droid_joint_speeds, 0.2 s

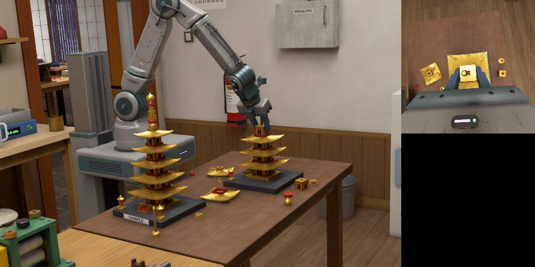R joints -11 21 8 123 49 35 69, 450 241 208, 2 51 -86, 100 -3 0, 37. Torso joints 529. Base. Camera 1373 -1442 631, -56 80 -22, 82 57 -6

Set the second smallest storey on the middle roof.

[0.02, 0.05, 0.02, 0.00, 0.04, -0.04, -0.06, 0.75, 0.000, 0.000, 0.000, 0.00]
